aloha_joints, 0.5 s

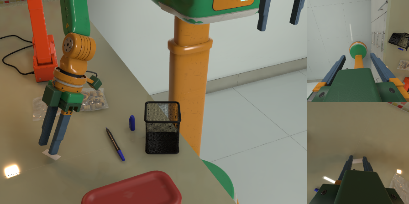R joints 10 103 -51 91 69 -42 84, 267 -554 36, 15 -44 -88, -93 -36 2, 31. L joints 125 1 -94 73 -55 97 -107, 329 -23 258, 0 0 -100, 0 -100 0, 80. Torso joints 768. Camera 917 -588 563, -76 33 -56, 40 91 0
[2.180, 0.015, -1.645, 1.269, -0.969, 1.691, -1.872, 1.00, 0.179, 1.803, -0.884, 1.597, 1.196, -0.734, 1.462, 0.38, 0.768]

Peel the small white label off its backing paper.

[2.179, 0.015, -1.646, 1.270, -0.969, 1.690, -1.872, 1.00, 0.175, 1.767, -0.869, 1.581, 1.167, -0.750, 1.472, 0.28, 0.768]
